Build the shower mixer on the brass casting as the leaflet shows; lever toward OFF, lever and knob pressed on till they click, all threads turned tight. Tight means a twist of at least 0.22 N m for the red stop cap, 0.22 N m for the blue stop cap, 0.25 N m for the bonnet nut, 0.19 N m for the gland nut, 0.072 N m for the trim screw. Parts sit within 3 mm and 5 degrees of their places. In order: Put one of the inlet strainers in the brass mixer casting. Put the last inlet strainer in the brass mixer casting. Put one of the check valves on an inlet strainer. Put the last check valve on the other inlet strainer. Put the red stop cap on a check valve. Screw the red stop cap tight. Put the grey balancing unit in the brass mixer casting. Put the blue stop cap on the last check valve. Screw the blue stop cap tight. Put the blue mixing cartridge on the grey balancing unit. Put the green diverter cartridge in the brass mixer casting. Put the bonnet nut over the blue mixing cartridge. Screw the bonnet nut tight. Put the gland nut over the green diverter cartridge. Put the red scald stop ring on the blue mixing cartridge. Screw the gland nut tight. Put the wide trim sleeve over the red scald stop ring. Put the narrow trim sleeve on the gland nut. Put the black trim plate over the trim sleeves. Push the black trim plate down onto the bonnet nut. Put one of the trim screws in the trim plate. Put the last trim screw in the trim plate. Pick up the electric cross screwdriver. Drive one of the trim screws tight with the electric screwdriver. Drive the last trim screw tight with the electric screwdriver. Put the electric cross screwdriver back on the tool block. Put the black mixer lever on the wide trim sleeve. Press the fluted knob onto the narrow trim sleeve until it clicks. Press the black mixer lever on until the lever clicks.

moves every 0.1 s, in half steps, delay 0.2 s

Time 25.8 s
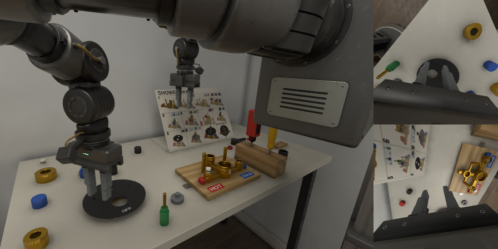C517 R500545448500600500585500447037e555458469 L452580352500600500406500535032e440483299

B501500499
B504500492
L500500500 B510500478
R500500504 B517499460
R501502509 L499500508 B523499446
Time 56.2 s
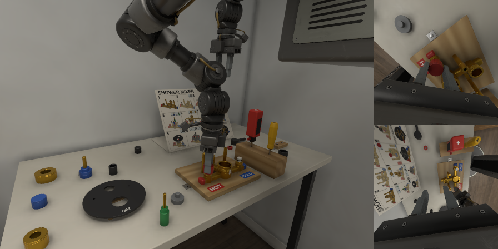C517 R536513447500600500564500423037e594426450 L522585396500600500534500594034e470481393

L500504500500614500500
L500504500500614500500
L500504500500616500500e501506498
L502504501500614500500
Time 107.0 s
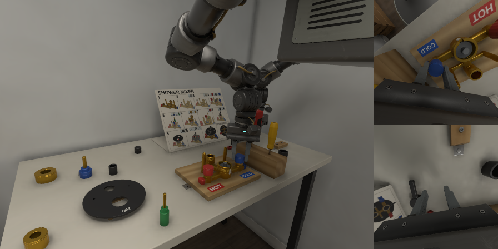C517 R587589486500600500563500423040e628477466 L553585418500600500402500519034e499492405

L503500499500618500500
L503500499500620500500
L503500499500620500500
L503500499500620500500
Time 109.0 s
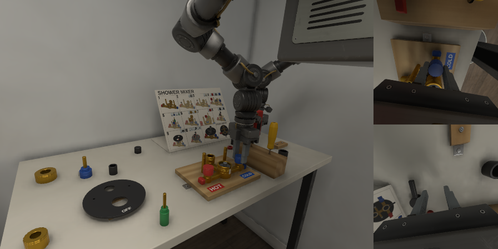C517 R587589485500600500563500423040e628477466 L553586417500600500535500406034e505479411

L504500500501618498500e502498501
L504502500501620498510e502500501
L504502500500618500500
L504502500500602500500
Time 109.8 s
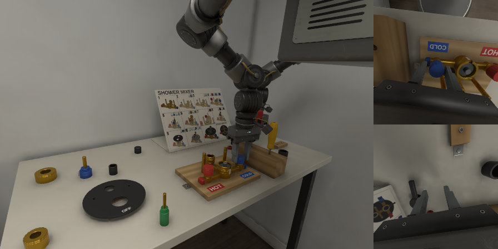C517 R587589485500600500563500423040e628477466 L553586418500600500409500458044e508476412

hold
L500500500
hold
hold
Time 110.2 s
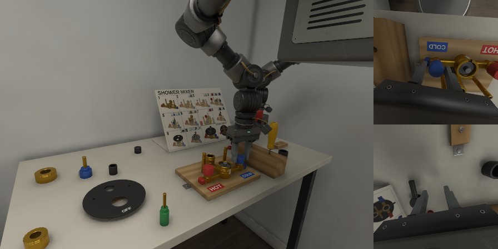C517 R587589485500600500563500423040e628477466 L553586417501600500409501459044e507475412

hold
hold
L500500500500454500500
L500500500500408500500
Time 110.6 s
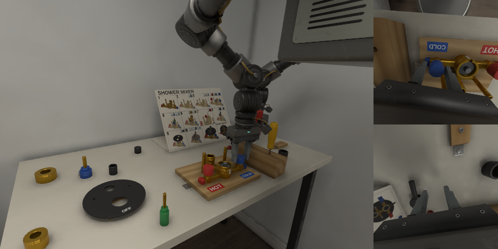C517 R587589486500600500563500423040e628477466 L553586417501600500409501459044e507475412

L500500500500384500500
L498500499500382500500
L498500499500380500500
L501500498500380500500
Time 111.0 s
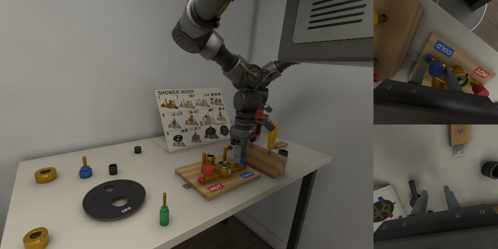C517 R587589486500600500563500423040e628477466 L553586418500600500447501415044e504480411

L500500500500380500500
L501500498500382500500
L500500500500380500500
L500500500500380500500
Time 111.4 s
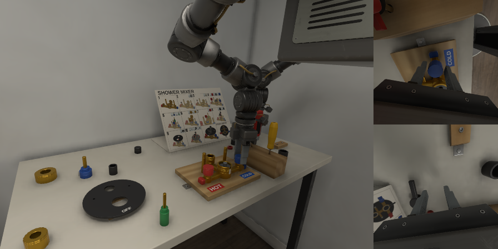C517 R587589485500600500563500423040e628477466 L553586417500600500516500401044e501486408

L500500500500380500500e497516492
L500498500500382500500e501504498
L500498500500382500500e501496503
L500500500500380500500e500500500
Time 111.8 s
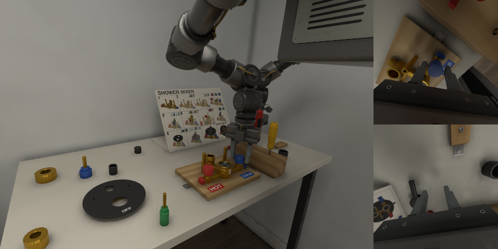C517 R587589485500600500563500423040e628477466 L553586417500600500589500454044e499492405

L500500500500380500500e502500501
L500500500500380500500e503504499
L501500498500380500500e503494503
L501500498500380500500
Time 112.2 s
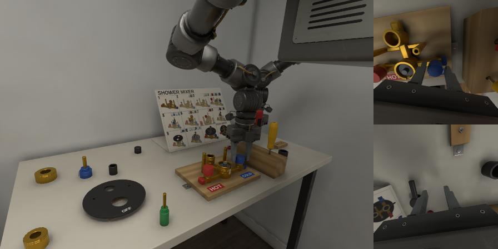C517 R587589486500600500563500423040e628477466 L553586418500600500595500533044e499492405

L500498500500380500500e501494503
L501500498500380500500
L499498502500382500500e502492505
L501500498500380500500
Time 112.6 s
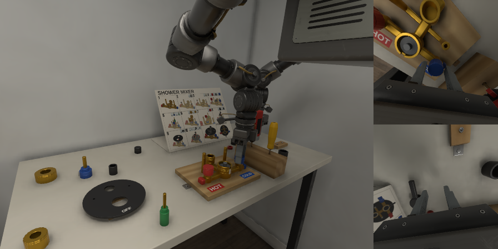C517 R587589486500600500563500423040e628477466 L553586417500600500549500587044e499492405

L497498501500382500500e500490504
L501500498498380499500
L500500500500382500500e501494503
L501502498500380500486
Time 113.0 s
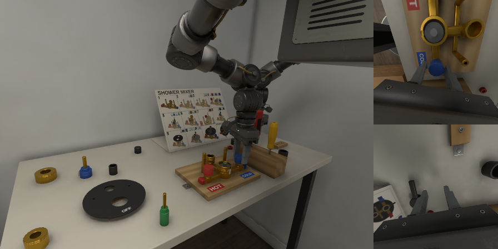C517 R587589486500600500563500423040e628477466 L553586418500600500461500592044e499492405

L497498501500382500500e497496501
L500500500500388500500e498502499
L499500497500422500500
L499500497500472500500
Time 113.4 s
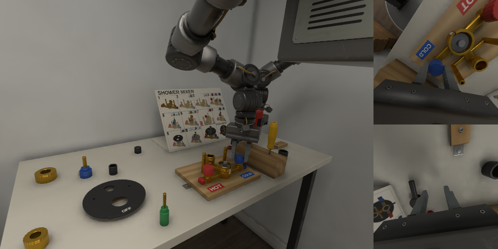C517 R587589486500600500563500423040e628477466 L553586418500600500406500534034e499493404

L500500496500536500494
L500500496498586499500e504474512
L499500497498616499500
L497500497500624500500
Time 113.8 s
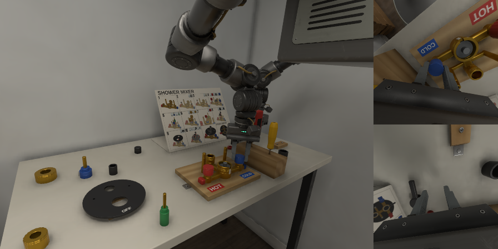C517 R587589486500600500563500423040e628477466 L553586418500600500404500527034e499492404

L497500497500622500500
L497500497499622502500
L496500498499622502500
L496500498499622502500
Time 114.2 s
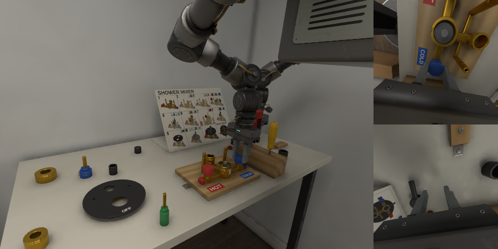C517 R587589486500600500563500423040e628477466 L553586418500600500453500588034e501487407

L496500498499622502500
L496500500499622502500
L496500500499622502500e510484506
L496500500499622502500e507494503
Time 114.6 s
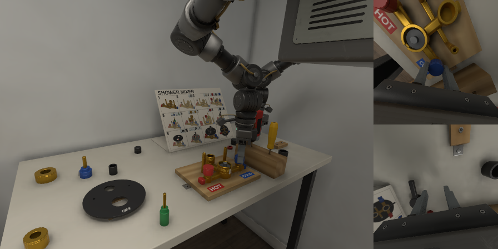C517 R587589485500600500563500423040e628477466 L553586417500600500533500594034e503481410

L497500501500622500500e500500500
L497500501502622501500e502500501
L497500503502622501500e500502500
L498500504502620501500e504496502
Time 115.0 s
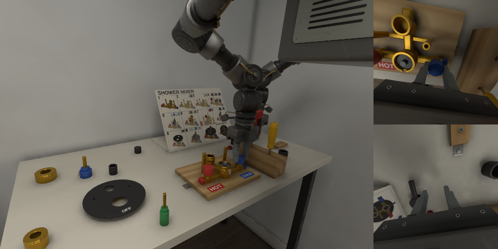C517 R587589485500600500563500423040e628477466 L553586417500600500592500540034e504479411

L498500504502620501500e504498502
L499500502502620501500e502500501
L501502503502620501500e502500501
L501502503502620501500e498500499
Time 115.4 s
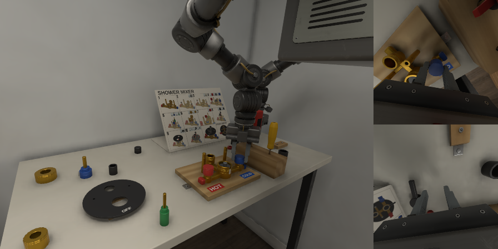C517 R587589485500600500563500423040e628477466 L553586417500600500592500460034e504479411

L501502503502618501500e500500500
L502502501502618501500e498502499
L502502501502620501500e496502498
L502502501500620500500e498500499
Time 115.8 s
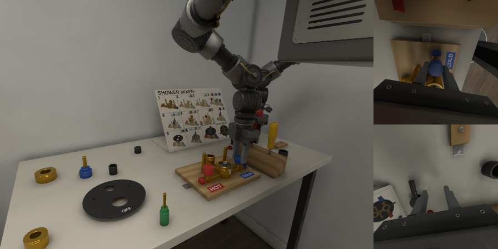C517 R587589485500600500563500423040e628477466 L552586417500600500533500406034e504479411

L503502499500620500500e501506498
L503502499501620498510
L503502499501618498500
L501502498500610500500
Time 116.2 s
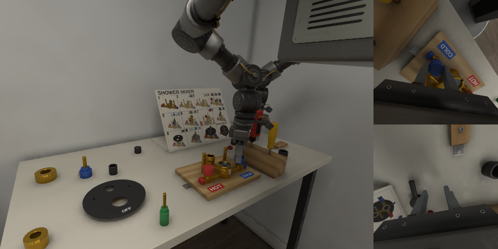C517 R587589486500600500563500423040e628477466 L552586418500600500453500412034e504479411

L500498500500574500500
L500498500500532500500
hold
hold
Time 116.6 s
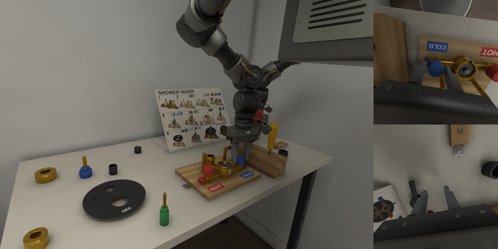C517 R587589486500600500563500423040e628477466 L553586417500600500410500456044e507475413

hold
hold
L500500500500454500500
L500500500500410500500
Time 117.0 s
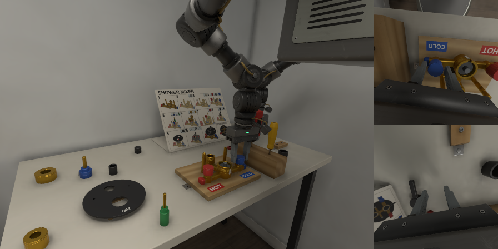C517 R587589485500600500563500423040e628477466 L553586417500600500410500457044e507475413

L500500500500384500500
L501500498500380500500
L501500498500380500500
L500500500500382500500
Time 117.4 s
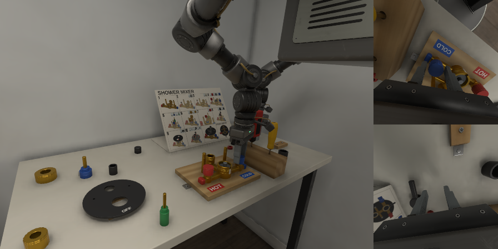C517 R587589486500600500563500423040e628477466 L553586418500600500449500414044e505479411

L500500500500382500500
L500500500500382500500
L500500500500382500500
L500500500500382500500
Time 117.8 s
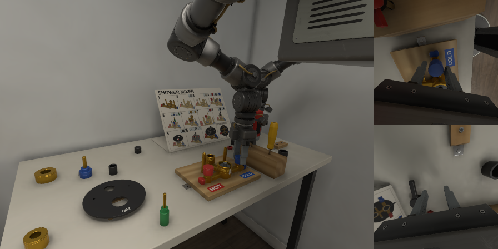C517 R587589486500600500563500423040e628477466 L553586417500600500528500404044e501486408

L501500498500380500500
L501500498499382502500e502510496
L500500500499382502500e504500502
L501498503502382501500e505494504
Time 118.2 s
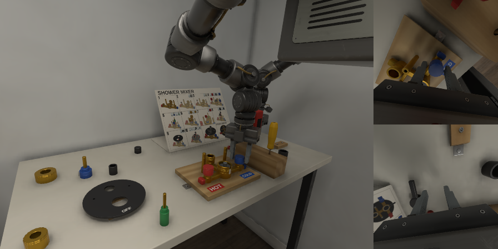C517 R587589486500600500563500423040e628477466 L553586417500600500584500446044e499492404

L500500500502382501500e498502499
L499500497500380500500e501496503
L499500497500380500500e503494503
L500498500500380500500e501494503
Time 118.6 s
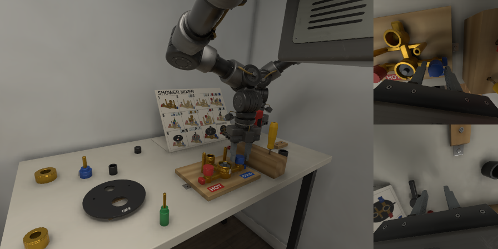C517 R587589486500600500563500423040e628477466 L553586417500600500594500533044e499492404

L502500501500382500500e502500501
L500500500500380500500e499504497
L500500500500382500500e500500500
L501500498500380500500e498502499
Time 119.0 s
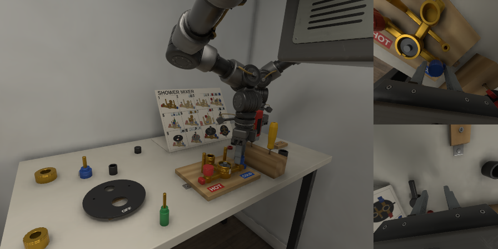C517 R587589485500600500563500423040e628477466 L553586417500600500540500592044e499492405

L500500500500382500500e500500500
L500498500500382500500e498500499
L500498500500382500500e498498499
L501500498500382500484e496502498
